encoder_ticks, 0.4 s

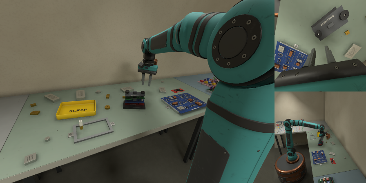R joints 28 1 101 -1 78 31, 589 -282 142, -1 -1 -100, 85 52 -1, 31. Base. Camera 80 245 436, 67 -60 -44, -64 -77 8
2365,2054,3199,2041,2940,2399,31,0,0,2048

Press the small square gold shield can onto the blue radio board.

2253,2145,3148,2046,2900,2229,31,0,0,2048
